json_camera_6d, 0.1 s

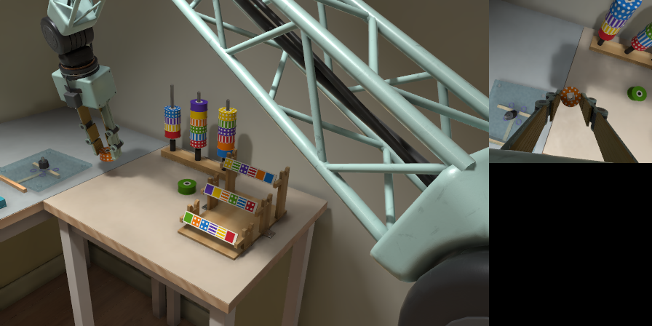R -386 -42 1156, 4 76 65, 92 23 -33, 50. Base. Camera 596, 7 -89 -44
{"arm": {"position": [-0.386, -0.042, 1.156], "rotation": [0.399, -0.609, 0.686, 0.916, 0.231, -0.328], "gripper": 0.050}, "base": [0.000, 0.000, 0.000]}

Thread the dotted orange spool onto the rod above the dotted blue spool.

{"arm": {"position": [-0.361, -0.087, 1.157], "rotation": [0.400, -0.604, 0.689, 0.916, 0.228, -0.331], "gripper": 0.045}, "base": [0.000, 0.000, 0.000]}
